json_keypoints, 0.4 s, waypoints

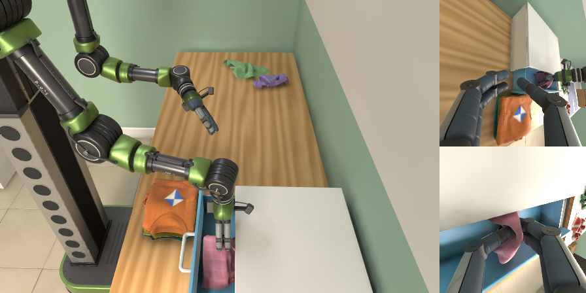R 566 -394 904, 2 -52 -85, 0 -85 52, 0, tips 0 -4 141, 12 8 145, -12 8 145. L 515 -1 1012, 57 -53 -63, -6 -79 61, 13, tips 0 16 145, 12 -15 147, -12 -15 147. Base. Camera 582 -915 1765, -3 74 -67, 100 3 -1
{"right": {"points": [563.4, -331.4, 1006.3, 565.9, -385.2, 898.6, 565.9, -402.3, 909.0], "thumb": [0.0, -4.3, 141.3], "index": [11.5, 7.9, 145.2], "middle": [-11.5, 7.6, 144.9]}, "left": {"points": [447.4, 62.8, 1087.5, 514.3, -14.1, 1021.9, 516.3, 12.2, 1001.6], "thumb": [0.0, 15.6, 145.2], "index": [11.5, -14.8, 146.8], "middle": [-11.5, -14.7, 146.7]}, "base": [0.0, 0.0, 0.000]}

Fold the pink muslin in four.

{"right": {"points": [567.1, -335.3, 1016.2, 566.0, -389.2, 908.6, 566.0, -406.3, 919.0], "thumb": [0.0, 8.5, 134.6], "index": [11.5, -6.7, 138.2], "middle": [-11.5, -6.6, 138.1]}, "left": {"points": [447.5, 61.3, 1088.1, 514.8, -14.7, 1022.0, 516.7, 11.9, 1001.8], "thumb": [0.0, 16.1, 145.2], "index": [11.5, -14.8, 146.3], "middle": [-11.5, -14.8, 146.3]}, "base": [-0.3, -0.1, 0.000]}
